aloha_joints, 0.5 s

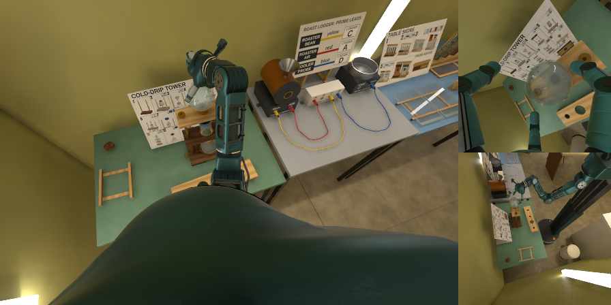R joints 17 29 113 37 -74 158, 627 -50 1180, 55 19 -82, -77 -28 -58, 118, tips 0 -66 152, 59 34 152, -59 34 152. Torso joints 785. Base. Camera 92 -16 1661, 46 -12 -88, -25 -97 0
[0.299, 0.513, 1.980, 0.641, -1.300, 2.754, 0.80, 0.000, -0.066, 0.152, 0.059, 0.034, 0.152, -0.059, 0.034, 0.152, 0.785, 0.000, 0.000, 0.000]

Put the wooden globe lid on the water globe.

[0.303, 0.560, 1.984, 0.657, -1.357, 2.767, 0.74, 0.000, -0.061, 0.152, 0.053, 0.031, 0.152, -0.052, 0.030, 0.152, 0.785, 0.000, 0.000, 0.001]
